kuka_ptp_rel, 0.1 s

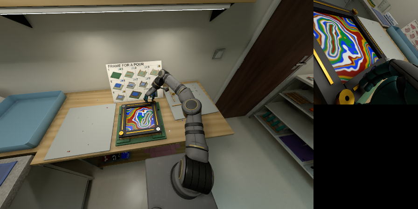R joints 23 77 75 46 -31 86 -87, 566 114 75, -1 3 -100, -28 96 4, 28, tips 10 21 104, 20 62 106, 5 62 105. Torso joints 584. Base. Head -9 49. Camera 18 147 653, 65 -10 -75, -15 -99 0

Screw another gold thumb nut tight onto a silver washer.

PTP_REL {A1 1.45, A2 -0.46, A3 -0.05, A4 1.88, A5 0.06, A6 -0.36, A7 0.08}
GRIP(31.5)
SET_thumb({thumb_x 1.4, thumb_y -0.1, thumb_z 0.2})
